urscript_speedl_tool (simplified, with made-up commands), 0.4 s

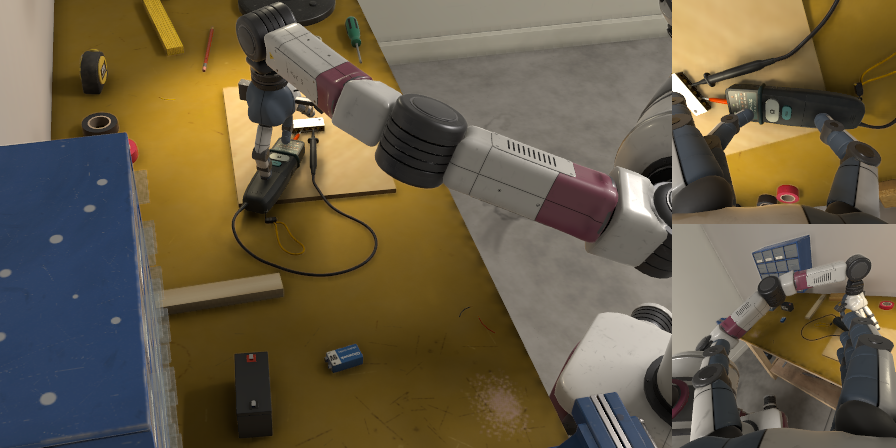R 330 620 1315, -61 23 -75, -74 18 65, 126, tips 0 -75 145, 23 74 147, 0 74 147, -23 74 147. L -87 920 1232, 2 100 8, -32 8 -94, 72, tips 0 46 145, 23 -103 129, 0 -43 147, -23 -102 129. Camera 982, 1 66 75, 100 -1 0

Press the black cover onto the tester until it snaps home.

right: speedl(in_tool([0.000, 0.000, 0.000, 0.00, 0.00, 0.00]), a=5)
right: rq_move(0)
right: set_thumb([0.000, 0.000, 0.000])
right: set_index([0.000, 0.000, 0.000])
right: set_middle([0.000, 0.000, 0.000])
right: set_ring([0.000, 0.000, 0.000])
left: speedl(in_tool([0.026, -0.008, -0.119, 0.01, -0.13, 0.00]), a=5)
left: rq_move(108)
left: set_thumb([0.000, -0.009, -0.004])
left: set_index([0.000, 0.000, 0.000])
left: set_middle([0.000, 0.000, 0.000])
left: set_ring([0.000, 0.000, 0.000])
